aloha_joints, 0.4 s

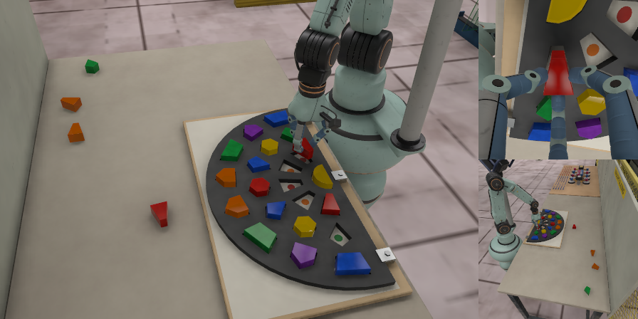R joints -41 0 137 -3 38 56, 224 204 69, 0 3 -100, 98 -21 -1, 27, tips 0 -21 146, 18 11 146, -19 11 146. Torso joints 308. Base. Camera 583 918 742, -19 -70 -69, -97 24 2
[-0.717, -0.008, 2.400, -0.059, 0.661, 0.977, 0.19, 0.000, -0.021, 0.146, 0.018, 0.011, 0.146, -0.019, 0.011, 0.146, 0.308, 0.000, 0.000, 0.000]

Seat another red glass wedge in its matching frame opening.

[-0.707, -0.005, 2.408, -0.044, 0.645, 0.954, 0.09, 0.000, -0.013, 0.142, 0.008, 0.003, 0.141, -0.010, 0.005, 0.141, 0.308, 0.000, 0.000, 0.000]
